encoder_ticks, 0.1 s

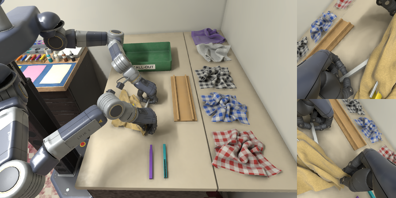R joints 55 78 -82 98 72 -63 11, 532 -179 34, 0 0 -100, 85 53 0, 0, tips 15 40 125, 22 51 126, 5 46 125, -13 47 122, -28 49 110. L joints 20 75 -86 92 43 -74 60, 536 -4 -5, 0 0 -100, -97 24 0, 0, tips 18 -36 105, 19 -55 107, 6 -44 63, -9 -41 57, -21 -40 52. Torso joints 561. Base. Camera 602 -637 641, -7 71 -70, 100 4 -7
2673,2931,1116,3163,2871,1333,2169,0,15,40,125,22,51,126,5,46,125,-13,47,122,-28,49,110,2276,2898,1068,3093,2537,1206,2730,0,18,-36,105,19,-55,107,6,-44,63,-9,-41,57,-21,-40,52,561,0,0,2048

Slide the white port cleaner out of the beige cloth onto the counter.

2672,2931,1116,3162,2872,1332,2169,0,21,80,102,18,27,114,6,36,119,-13,48,122,-28,50,110,2276,2898,1068,3092,2537,1206,2730,0,18,-41,104,19,-50,104,6,-45,64,-10,-41,57,-21,-41,51,561,0,0,2048
